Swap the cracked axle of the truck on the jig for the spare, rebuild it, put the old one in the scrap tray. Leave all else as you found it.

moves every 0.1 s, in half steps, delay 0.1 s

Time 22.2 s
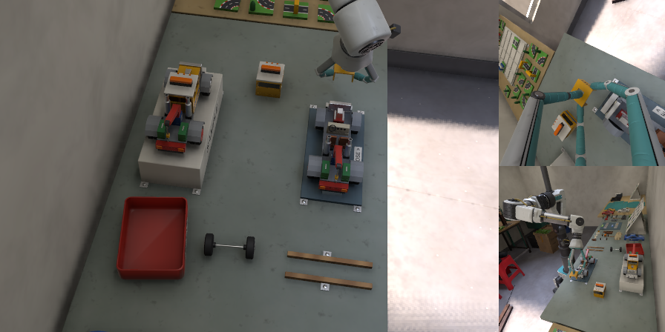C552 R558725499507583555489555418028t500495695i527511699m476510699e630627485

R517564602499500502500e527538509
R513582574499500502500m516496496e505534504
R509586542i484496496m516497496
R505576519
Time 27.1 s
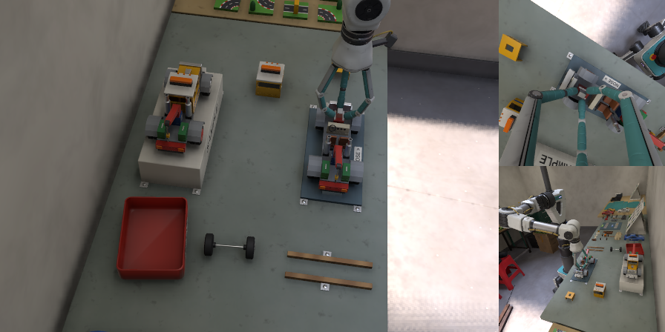C552 R555734475500600500486500401018t500485700i513508700m486508700e639635487

Rt500501500i495498500m505498500
Ri499500500m505498500
Rt500506498i494497497m506497497
Rt500515495i484491493m516491493
Rt500520492i476486488m523487488
R501494496i476487489m523487489
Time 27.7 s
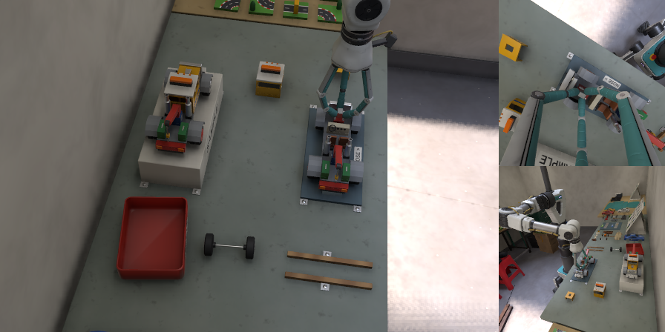C552 R555734475500600500486500401011t500488699i511506699m490505699e639635487

R501492496t500520492i474486488m525486488
R501488496t500521492i473486487m526486487
R500484496
R500480494
R501482496
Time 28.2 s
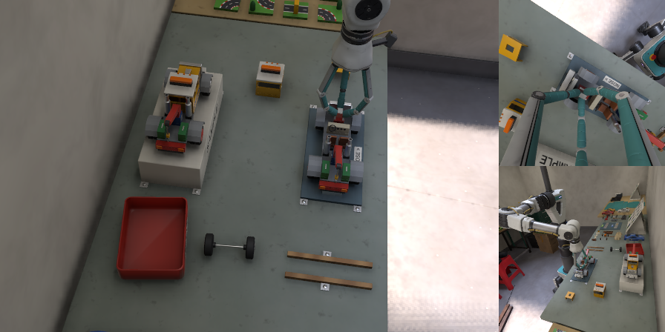C552 R555733475500600500486500401008t500491698i510505699m491505699e639634487

R501486498
R501488498
R501488498
Rt500518493i473485487m527486487
